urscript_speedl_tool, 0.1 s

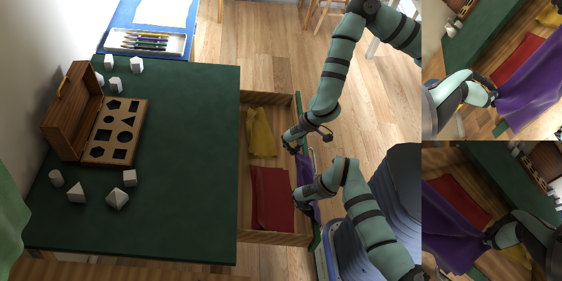R 314 896 727, 25 97 -2, -97 25 6, 0, tips 14 30 105, 18 43 106, 3 38 105. L 316 895 522, 25 97 -2, 97 -25 -6, 0, tips 16 -42 100, 17 -51 104, 5 -26 98. Base. Camera 1728, 4 76 65, 100 -5 0

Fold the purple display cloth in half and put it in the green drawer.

speedl(in_tool([-0.001, 0.106, 0.052, -0.12, -0.07, 0.02]), a=5) # right
rq_move(255) # right
set_thumb([0.000, 0.000, 0.000]) # right
set_index([0.000, 0.000, 0.000]) # right
set_middle([0.000, 0.000, 0.000]) # right
speedl(in_tool([-0.006, -0.116, 0.056, 0.10, 0.03, 0.00]), a=5) # left
rq_move(255) # left
set_thumb([0.000, 0.000, 0.000]) # left
set_index([0.000, 0.000, 0.000]) # left
set_middle([0.000, 0.000, 0.000]) # left
set_base([0.000, 0.000, 0.00])
